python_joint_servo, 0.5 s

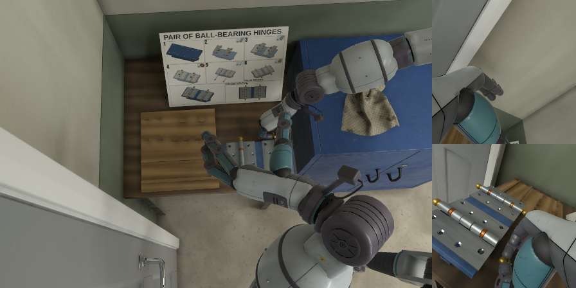R joints 46 77 -65 104 94 -29 -16, 535 -392 18, -11 18 -98, 85 53 0, 1, tips 24 41 133, 27 70 135, 9 56 79. L joints 80 0 -32 121 20 -111 116, 616 -146 707, 43 -82 -37, -85 -51 14, 119, tips 21 14 152, 30 -130 154, 6 -130 154. Torso joints 551. Base. Camera 602 88 1385, 8 -27 -96, -96 -29 0
right.servo_j([0.794, 1.337, -1.143, 1.808, 1.647, -0.509, -0.282])
right.gripper.move(0.001)
right.move_thumb(0.024, 0.041, 0.133)
right.move_index(0.027, 0.070, 0.135)
right.move_middle(0.009, 0.056, 0.079)
left.servo_j([1.399, 0.002, -0.558, 2.109, 0.356, -1.933, 2.026])
left.gripper.move(0.119)
left.move_thumb(0.021, 0.014, 0.152)
left.move_index(0.030, -0.130, 0.154)
left.move_middle(0.006, -0.130, 0.154)
torso.move(0.551)
base.move(0.000, 0.000, 0.000)

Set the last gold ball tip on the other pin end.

right.servo_j([0.799, 1.343, -1.145, 1.819, 1.606, -0.504, -0.231])
right.gripper.move(0.000)
right.move_thumb(0.024, 0.044, 0.131)
right.move_index(0.028, 0.066, 0.134)
left.move_thumb(0.021, 0.013, 0.152)
